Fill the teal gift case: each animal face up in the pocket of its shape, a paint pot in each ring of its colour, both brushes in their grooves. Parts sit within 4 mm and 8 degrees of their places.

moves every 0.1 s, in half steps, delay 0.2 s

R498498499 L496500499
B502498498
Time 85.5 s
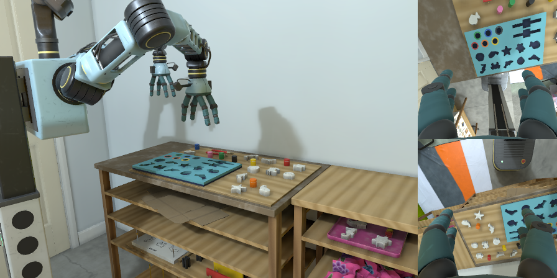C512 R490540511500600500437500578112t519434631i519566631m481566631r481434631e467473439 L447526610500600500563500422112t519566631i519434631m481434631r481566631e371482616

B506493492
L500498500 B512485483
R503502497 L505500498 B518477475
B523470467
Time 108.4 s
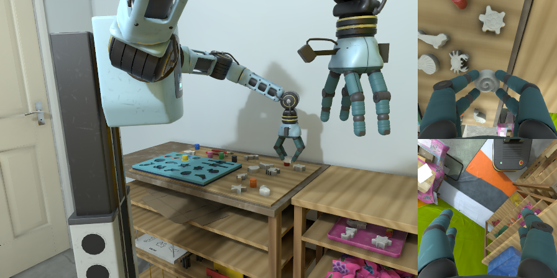C512 R559522383500600500496500600112t519434631i519566631m481566631r481434631e498457338 L574586550500600500586500448025t519520630i519479630m481479630r481523631e511496564

R503502499
hold
hold
hold
L496502501500496500500
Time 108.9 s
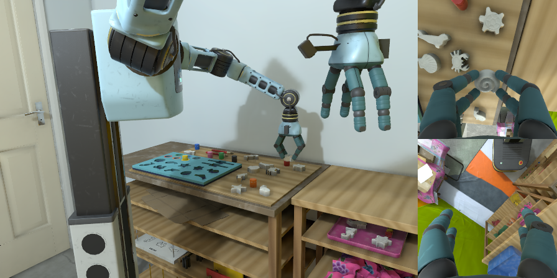C512 R559521383500600500496500600112t519434631i519566631m481566631r481434631e498456338 L575586550500600500586500448025t519520630i519479630m481479630r481523631e511495564

L482502502500490500500
L455502508500472500500
L425502510500454500500
L396502515500436500500t500497499i500510497m500509497r500488496
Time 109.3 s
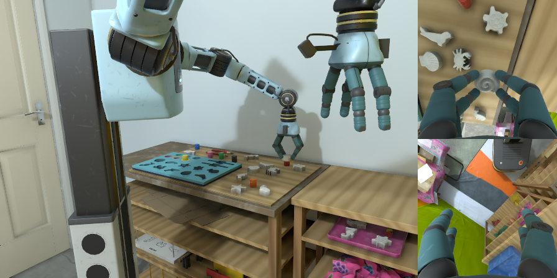C512 R559521383500600500496500600112t519434631i519566631m481566631r481434631e498456338 L571586551500600500589500455025t519520630i519479630m481479630r481523631e508494566

L378502517499424502500t500496499i500512497m500511497r500486496
L367502518499418502500t500495498i500513496m500512496r500484495
L365502517499416502500t499494498i500514496m500513496
L365502517499416502500
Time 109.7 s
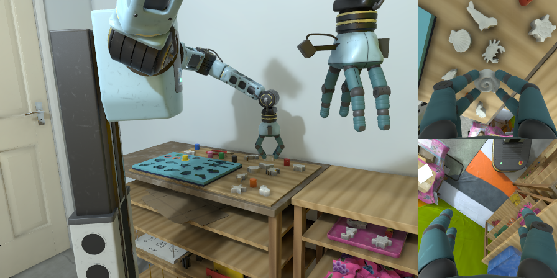C512 R558521383500600500496500600112t519434631i519566631m481566631r481434631e498456338 L549586554501600500600499498024t519520630i519479630m481480630r481523631e490493576

L364504519499416502500r500483495
L364504519499416502500
L364502519499416502500r500484495e339490487
L364502519499416502500e340486473
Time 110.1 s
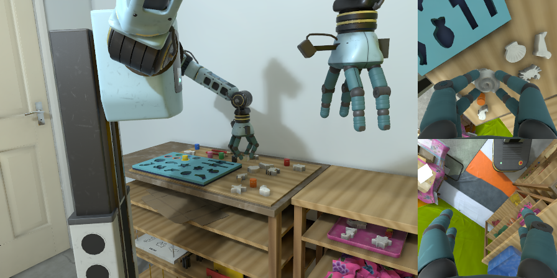C512 R558521383500600500496500600112t519434631i519566631m481566631r481434631e498456338 L524586557501600500587499549024t518520630i519480630m481480630r481523631e465492580

L365504517499416502500e342484456
L365506517499418504500e344476442
R505504498 L367510518499418504500e357470430
L371524517499420502500e397452437
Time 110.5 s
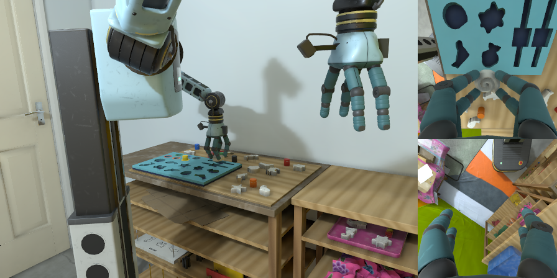C512 R558521383500600500496500600112t519434631i519566631m481566631r481434631e499455338 L499586561501600500550500587024t518520630i519480630m481480630r481523631e438489573

L381540514501426503500e441446456
L407552512501442503500e484454484
L438556508499460502500e506476502
L467546504499480502500e509498505
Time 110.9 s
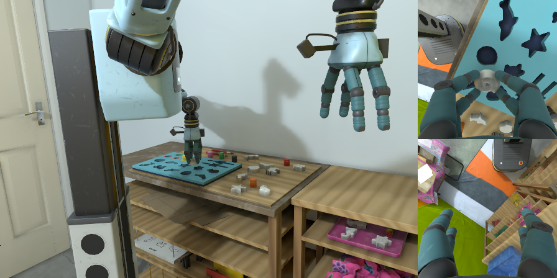C512 R558521383500600500496500600112t519434631i519566631m481566631r481434631e499455339 L476592564501600500505500600024t518520630i519480630m481480630r481523631e426482566

L487532500e507506504
hold
Lt500498500i500508497m500508498r500489497
hold
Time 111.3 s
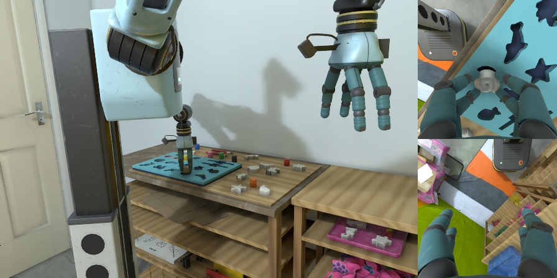C512 R559521383500600500496500600112t519434631i519566631m481566631r481434631e499455339 L472598565500600500496500600024t518520630i519480630m481480630r481523631e428483567

hold
hold
L502504494500496500500
L501506492500492500500
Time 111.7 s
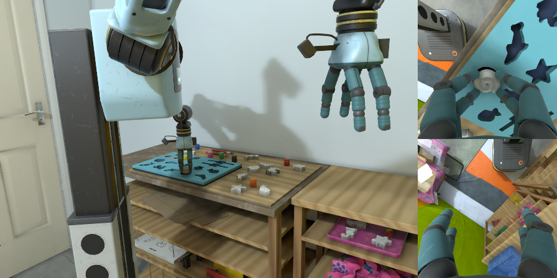C512 R559521383500600500496500600112t519434631i519566631m481566631r481434631e499455339 L472598565500600500496500600025t519520630i519479630m481480630r481524631e428483567

L501512492
L502516494
L502516494
L504512495
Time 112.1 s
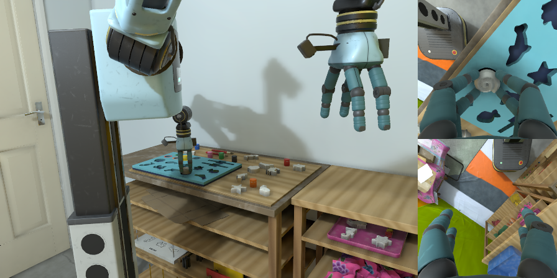C512 R558521383500600500496500600112t519434631i519566631m481566631r481434631e499455339 L472600564500600500493500600025t519520630i519479630m481480630r481524631e428484567

L501508496
hold
hold
L504502495
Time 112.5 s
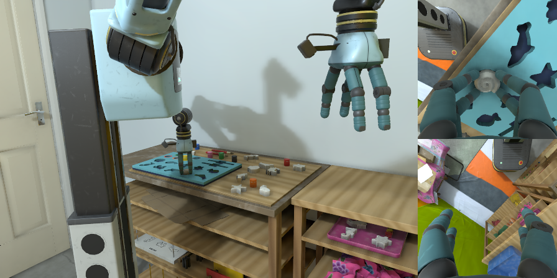C512 R559521383500600500496500600112t519434631i519566631m481566631r481434631e499455339 L472601564500600500493500600025t519520630i519479630m481480630r481524631e428485568

hold
Lt500498499i500506498m500506498r500491497
Lt500499499i500502499m500502499r500497499
Lt500501500i500499500m500499500r500501500
Lt500503500i500497500m500497500r500503500
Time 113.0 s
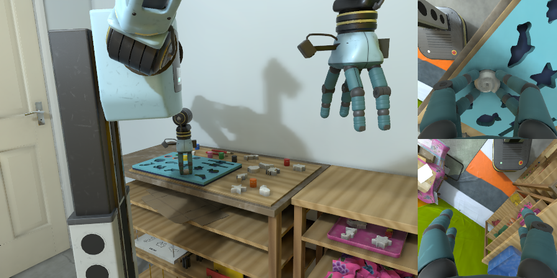C512 R559521383500600500496500600112t519434631i519566631m481566631r481434631e499455339 L472601564500600500493500600025t519520630i519479630m481479630r481524631e428485568

Lt500505500i500495500m500495500r500505500
Lt500509501i500492500m500491500r500507500
Li500493500
Li500496501r500502500
